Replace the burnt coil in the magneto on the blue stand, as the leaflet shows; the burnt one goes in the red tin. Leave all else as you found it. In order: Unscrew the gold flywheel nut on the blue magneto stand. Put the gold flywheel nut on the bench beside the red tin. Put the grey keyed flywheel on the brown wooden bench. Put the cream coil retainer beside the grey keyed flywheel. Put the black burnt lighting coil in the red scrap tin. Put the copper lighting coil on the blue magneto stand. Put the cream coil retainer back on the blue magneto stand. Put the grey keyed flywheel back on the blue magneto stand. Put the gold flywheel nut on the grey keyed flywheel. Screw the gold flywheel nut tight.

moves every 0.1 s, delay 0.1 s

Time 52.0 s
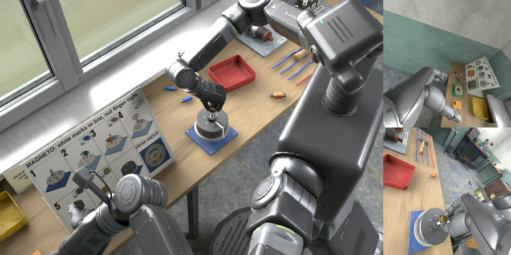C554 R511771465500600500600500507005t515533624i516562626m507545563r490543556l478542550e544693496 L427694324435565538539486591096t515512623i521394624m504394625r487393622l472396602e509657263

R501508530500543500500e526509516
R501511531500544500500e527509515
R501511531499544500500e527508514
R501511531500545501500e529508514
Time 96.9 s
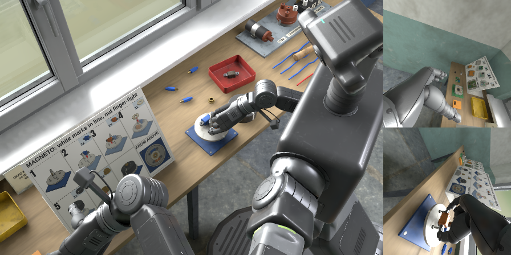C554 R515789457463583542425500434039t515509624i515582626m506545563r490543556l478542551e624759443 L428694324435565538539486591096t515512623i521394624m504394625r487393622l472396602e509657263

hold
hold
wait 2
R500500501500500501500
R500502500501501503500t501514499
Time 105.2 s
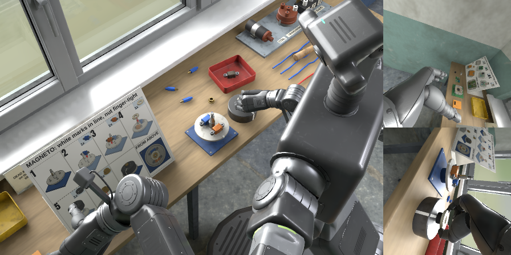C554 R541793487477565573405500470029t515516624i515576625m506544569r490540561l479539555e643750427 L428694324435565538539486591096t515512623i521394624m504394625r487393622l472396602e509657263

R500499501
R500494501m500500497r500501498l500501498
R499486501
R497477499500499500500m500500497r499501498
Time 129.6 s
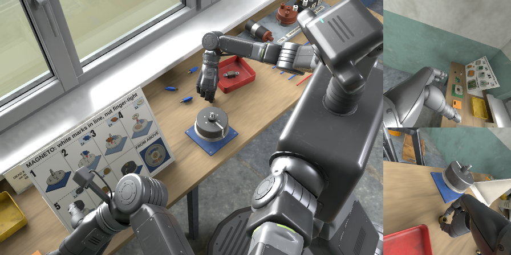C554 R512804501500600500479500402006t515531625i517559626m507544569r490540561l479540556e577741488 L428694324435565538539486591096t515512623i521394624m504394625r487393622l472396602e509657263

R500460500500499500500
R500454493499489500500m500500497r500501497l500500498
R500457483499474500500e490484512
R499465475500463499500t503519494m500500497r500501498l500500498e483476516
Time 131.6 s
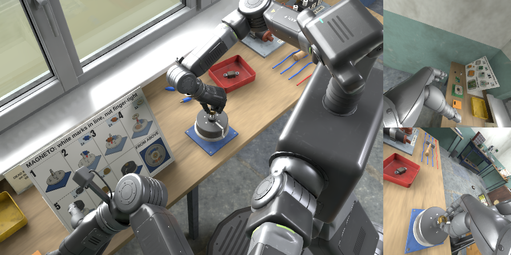C554 R511774463500600500598500522006t515531625i517559626m507545563r490542556l478542551e544698495 L428694325435565538539486591096t515512623i521394624m504394625r487393622l472396602e509657263

hold
hold
hold
hold
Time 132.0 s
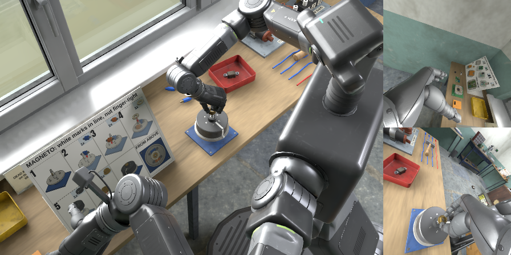C554 R511773463500600500598500521006t517531625i517559626m507545563r490543556l478542551e544698495 L427694324435565538539486591096t515512623i521394624m504394625r487393622l472396602e509657263

R501501499
R501503499
R501505499
R501505500
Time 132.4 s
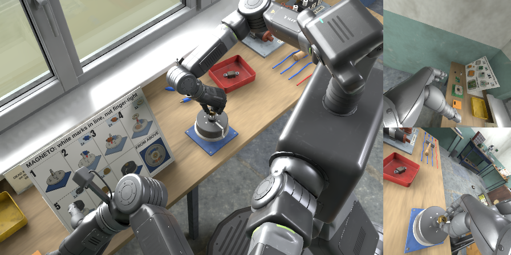C554 R511774462500600500598500521006t517531625i517559626m507545563r490543556l478542551e543698495 L428694324435565538539486591096t515512623i521394624m504394625r487393622l472396602e509657263

R501504501
R500504501
R500505501
hold
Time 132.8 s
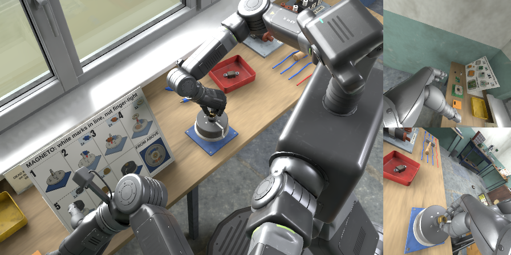C554 R511777462501600500598500521006t517531625i517559626m507545563r490543556l478542551e543699495 L428694324435565538539486591096t515512623i521394624m504394625r487393622l472396602e509657263

R501501501
R500500501
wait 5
R500500501500512500500
R500500501500525500500
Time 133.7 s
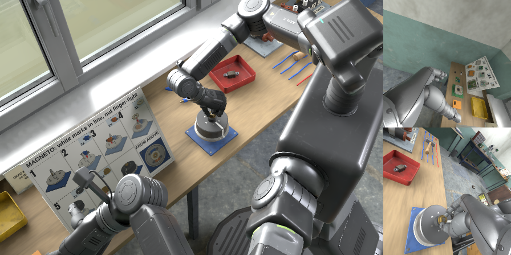C554 R511777462501600500598500521006t517531625i517559626m507545563r490543556l478542551e543700495 L428694324435565538539486591096t515512623i521394624m504394625r487393622l472396602e509657263

R499500500500538500500
R499500500500548500500e519506512
R499500501500552501500
R499500501500553501500
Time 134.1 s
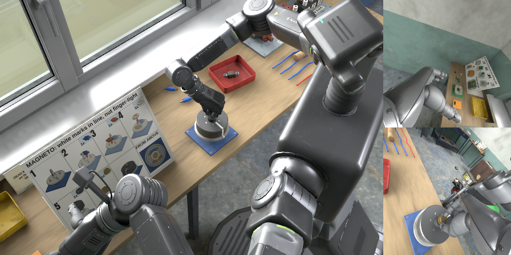C554 R511777462501600500595499470006t516531625i517559626m507545563r490543556l478542551e549703498 L428694324435565538539486591096t515512623i521394624m504394625r487393622l472396602e509657263

R499500501500553500500e536502519
R498500502499553500500
R499500502499553501500
R499500503500553501500e546497517
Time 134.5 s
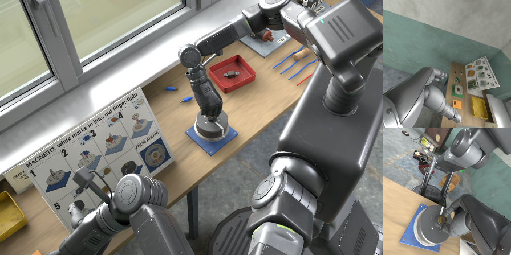C554 R510777462501600500547500412006t516531625i517559626m507545563r490543556l478542551e563704505 L428694324435565538539486591096t515512623i521394624m504394625r487393622l472396602e509657263

R499500503500553501500
R500500503500552501500
R500500503500547501500e536491508
R500501503500542501500
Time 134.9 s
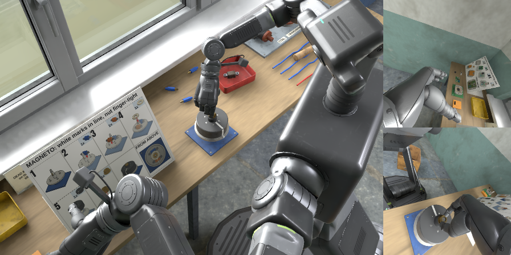C554 R510777463500600500472500404006t517531625i517559626m507545563r490543556l478542551e581703511 L428694324435565538539486591096t515512623i521394624m504394625r487393622l472396602e509657263

R500501503500537501500
R501500503500534500500
R501500502500532500500
R501501502500531500500
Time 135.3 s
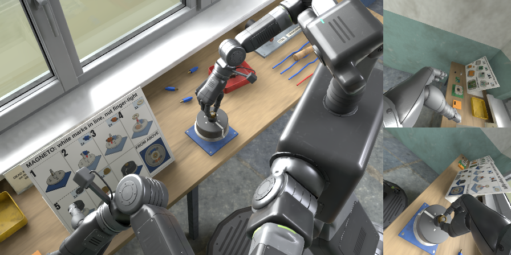C554 R510777463500600500424500434006t517531625i517560626m507545563r490543556l478542551e591699512 L428694324435565538539486591096t515512623i521394624m504394625r487393622l472396602e509657263

R501501502501533500500
R501501502501535500500
R501501502500537500500
R501501502500543500500t500518494i502481493
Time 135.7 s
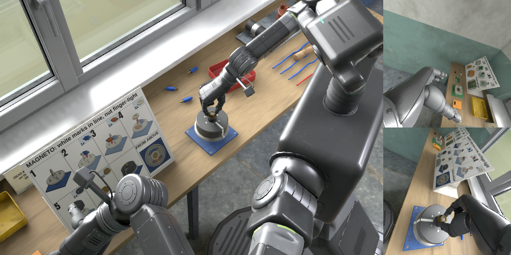C554 R510777464500600500403500477006t517531625i517559626m507545563r490543556l478542551e596705511 L428694324435565538539486591096t515512623i521394624m504394625r487393622l472396602e509657263

R502501502501550500500
R502500502501553500500
R501500502500553500500
R501500501500553500500e461536476
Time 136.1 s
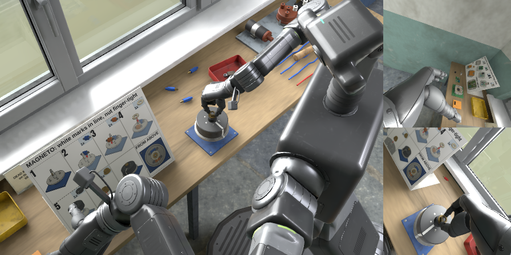C554 R511777464500600500410500544006t517531625i516559626m507545563r490543556l478542551e591718507 L428694324435565538539486591096t515512623i521394624m504394625r487393622l472396602e509657263

R502500501501551499500
R502500501501534499500
hold
hold
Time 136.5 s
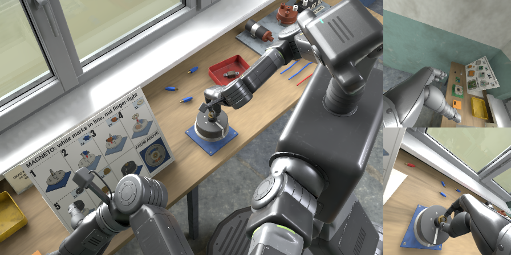C554 R511777464499600500457500590006t516530625i516559626m507545563r490543556l478542551e578731497 L427694324435565538539486591096t515512623i521394624m504394625r487393622l472396602e509657263

hold
R500500501t501511497i502490497
R499500500t500501500i500499500
R499500499500498499500t500499500i500501500
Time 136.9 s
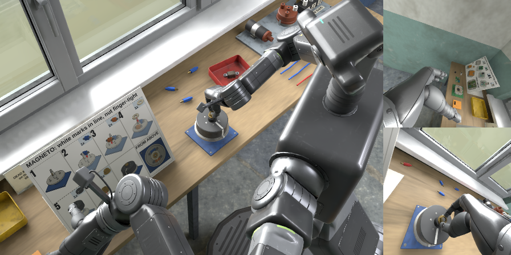C554 R511777464499600501459499591007t516530625i516559626m507545563r490543556l478542551e577732497 L428694324435565538539486591096t515512623i521394624m504394625r487393622l472396602e509657263

R499500499500494500500t500499500i500501500
R499501499500477500500t500498500i500502500
R500501500499459500500t500497500e528471524
R501500501499450500500t500494500i499508499m500500502r500498502l500499501
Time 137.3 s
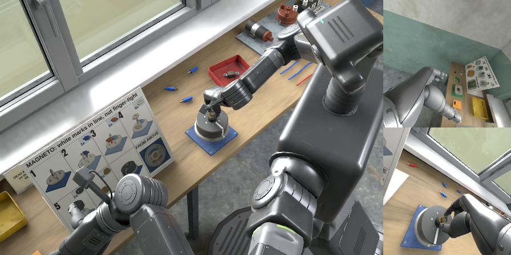C554 R510778463500600501446499584010t516528625i516562626m507545563r490543556l478542551e579729499 L428694324435565538539486591096t515512623i521394624m504394625r487393622l472396602e509657263

R501499501499447500500t499496499i499508498m500500504r500497504l500498505
R501499500499447500500t499499500m500497506r500498506l500499504
R500499500499447500500t499502500i499501500m500499507l501498504e523463514
R500499500499452500500i500499501m499500506r500500502l501499504
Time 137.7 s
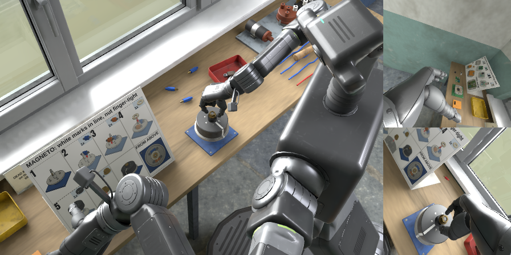C554 R511778463501600501403501525018t515524624i515569625m507544567r490540560l478540554e593715508 L428694324435565538539486591096t515512623i521394624m504394625r487393622l472396602e509657263

R500499501499457501500i500498501m499501505r500500502l501499504
R500500501499461501500m500500502r500500502e492470508
R499499502499465501500m500500502r500500502
R498498502499469500500r500500502
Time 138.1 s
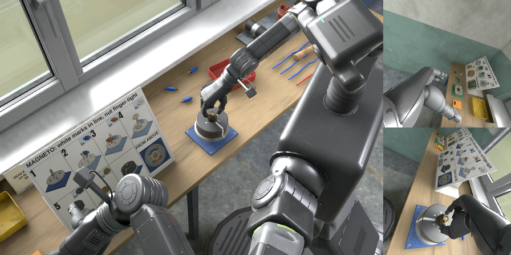C554 R511778463501600501408501462015t515526625i515569626m506543573r490540563l479539559e595702512 L428694324435565538539486591096t515512623i521394624m504394625r487393622l472396602e509657263

R499499501499470500500r500500502
R499499501499468500500
R500499501499466500500
R500499500499464500500
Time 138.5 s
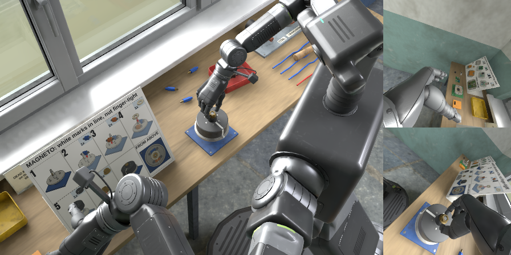C554 R511778463500600501434501425015t515526625i515568626m506543574r490540566l479539559e588696513 L428694324435565538539486591096t515512623i521394624m504394625r487393622l472396602e509657263

R500500500500458500500e473506495
R500500500500452500500
R499499500500448500500
R500500500500447500500e456504486
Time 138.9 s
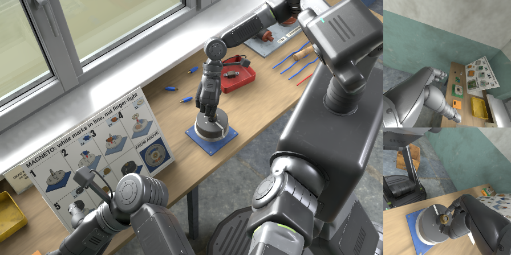C554 R511778463500600500489500401015t515526625i515568626m506543574r490540566l479539559e577700510 L428694324434565538539486591096t515512623i521394624m504394625r487393622l472396602e509657263

R500500500500448500500
R500500501500448499500e456499481
R500500501501448499500
R500500501501447500500
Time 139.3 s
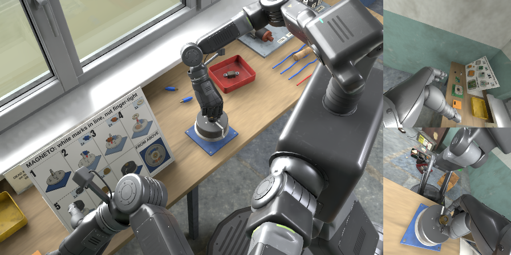C554 R511778463500600499561499421015t515526625i515568626m506543574r490540566l479539559e559701504 L427694324435565538539486591096t515512623i521394624m504394625r487393622l472396602e509657263

R500500501501447500500e469494481
R500499502501450501500
R500499502501466500500
R501500501
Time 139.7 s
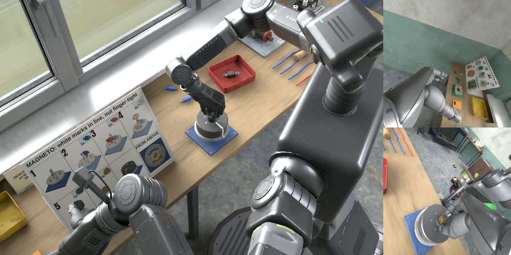C554 R510778463500600499599500485015t515526625i515568626m506543574r490540566l479539559e546699497 L427694324435565538539486591096t515512623i521394624m504394625r487393622l472396602e509657263

R501500501501498500500
hold
hold
hold
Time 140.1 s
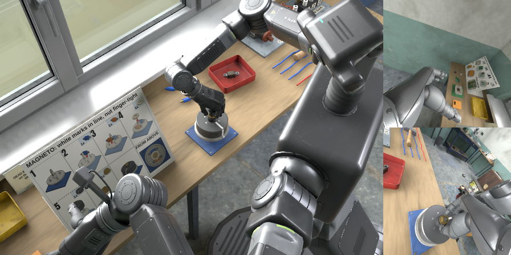C554 R511778463501600500600499497015t515526625i515568626m506543574r490540566l479539559e544699496 L428694325435565538539486591096t515512623i521394624m504394625r487393622l472396602e509657263

Rt500506500i500494500
R500500501500501500500
R500500501500502500500t500506500i501493500
Rt500506500i501495500
R501500501500503501500t500502499i500496499
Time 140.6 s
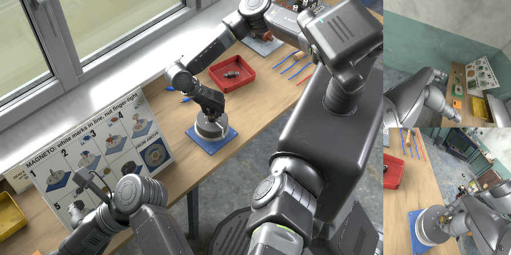C554 R510778463501600500600499495008t515531625i515564626m506544574r490540566l479539559e544699496 L427694324435565538539486591096t515512623i521394624m504394625r487393622l472396602e509657263

R501500501500507501500t500507497i501491497m500500499r500500499
R501500501500522500500t501508497i501491497m500500497r500500498l500501498e508501506
R500500501500538500500t501510497i501490497r500500497
R500500501500548500500t502511497i501490497m500500497r500500497l501500497
